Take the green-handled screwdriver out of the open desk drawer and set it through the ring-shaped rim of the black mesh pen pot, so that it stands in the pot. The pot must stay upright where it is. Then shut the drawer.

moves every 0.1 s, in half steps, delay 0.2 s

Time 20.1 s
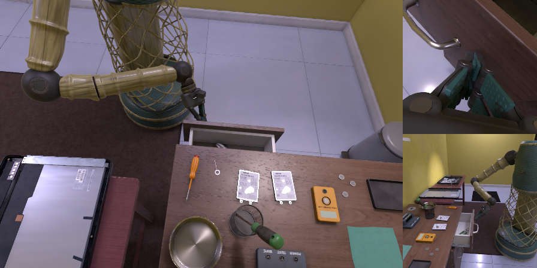C563 R513712365540565436415501448000e374651363

R489498395e505478483
R490498410e508484486
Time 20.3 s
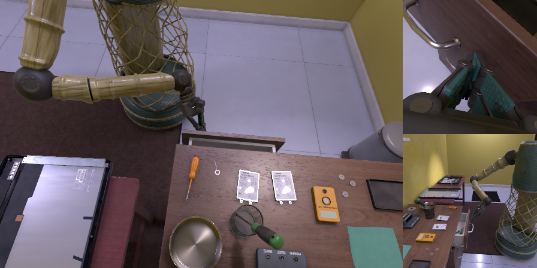C563 R512712354540565436415501448000e372647361

R492498426e509488490
R493498441e512494493
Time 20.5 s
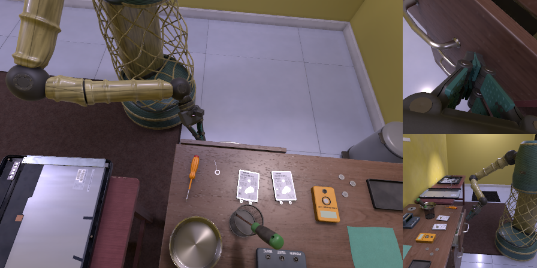C563 R511712345540565436415501448000e370645359

R495498451
R494498455
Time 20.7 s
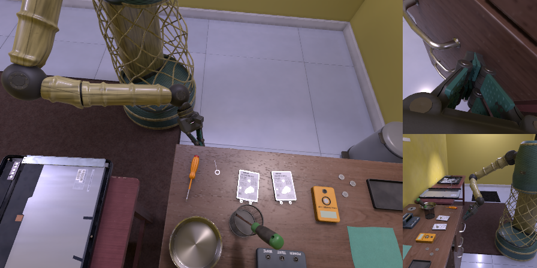C563 R511712339540565435415501448000e370643359

R494498466
R495498476
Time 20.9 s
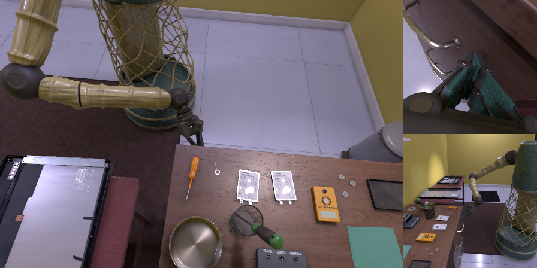C563 R511712335540565435415501448000e370643358

hold
hold
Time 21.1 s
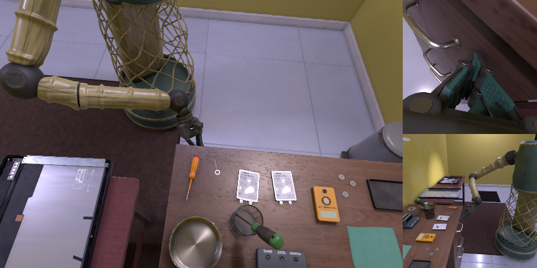C563 R511712335540565436415501448000e370642358

R497494499
R500488523498504501510
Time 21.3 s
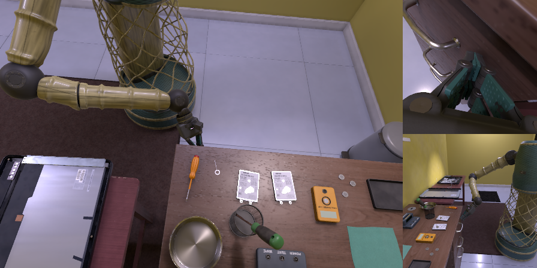C563 R511712335540565435415501448000e370642358

R503486559500502500508
R505482583500500500540e527528509
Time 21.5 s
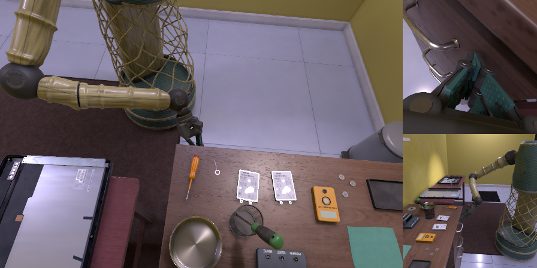C563 R510711336539565434414500449000e370642358

R507470587497500499531e529530510
R507460583499500498540e535528508
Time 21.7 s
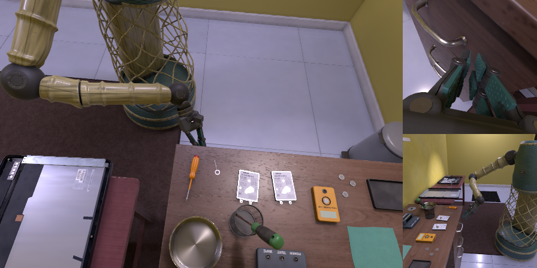C563 R511709345539565435414500449007e370644359

R505456577500500500540
R503454565500500500540
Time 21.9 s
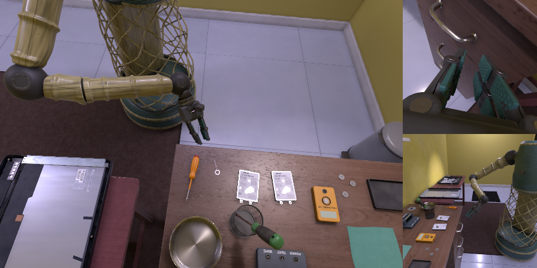C563 R512704355540564434414500449047e371646360

R504460550500502500540
R502472535500502500529
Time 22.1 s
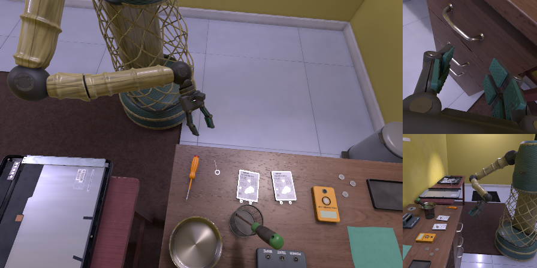C563 R512699362540564434414500448083e373647360

R502488516
R500498504
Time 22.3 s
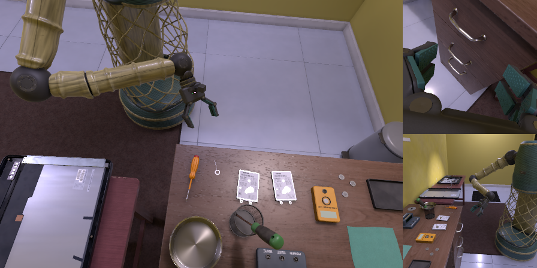C563 R513695366539564434414500449109e375648360

hold
hold
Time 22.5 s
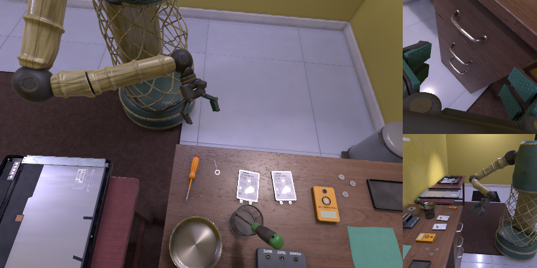C563 R513694367539564434414500449112e375648360

hold
hold
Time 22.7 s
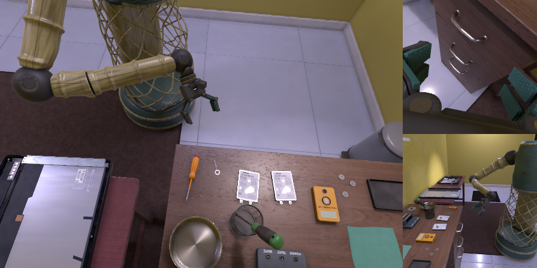C563 R513694367539564434414500449112e375648360

hold
R499504498
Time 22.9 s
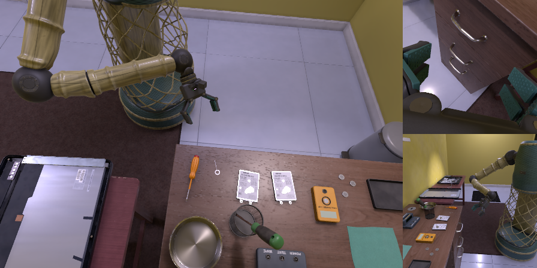C563 R513694367539564434414500449112e375648360

hold
hold
